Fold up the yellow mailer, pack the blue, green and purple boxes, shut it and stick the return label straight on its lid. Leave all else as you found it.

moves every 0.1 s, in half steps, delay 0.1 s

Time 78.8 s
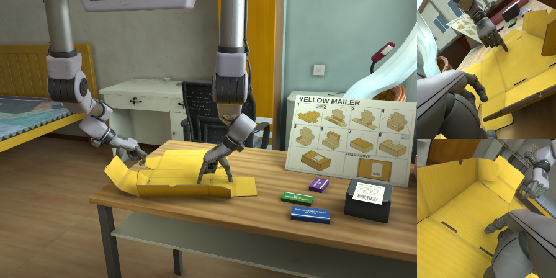C519 R497643545499600500400499508071t515488623i526603625m505544574r489541566l473537559e509546485 L420639568517598503403518485029t516484608i524424610m505456574r489460567l473462559e395545505

Rt499505501 L511542502
L507526500
L509514496
L514504496
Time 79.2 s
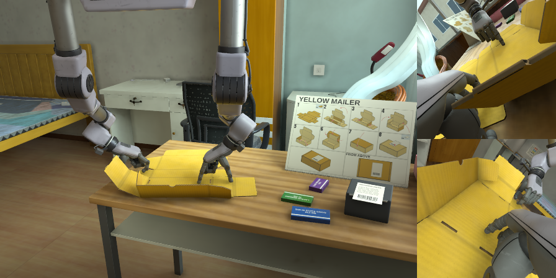C519 R497643545499600500400499508071t515488623i526603625m505544574r489541566l473537559e509546485 L422645568517598503403518485029t516484608i524424610m505456574r489460567l473462559e397544511

L518502497
L518502497t500500501
L515502495
L512500495
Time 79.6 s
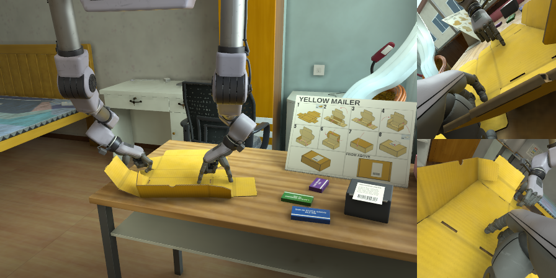C519 R497643545499600499400499508071t515488623i526603625m505544574r489541566l473537559e509546485 L425645568517599503403517485030t515485608i524424610m505456574r489460567l473462559e399545510

hold
L507502495t500498500
hold
Lt500497500
hold
Lt501496500
L506500497t501496499
hold
L506496497t501495499
L506494497
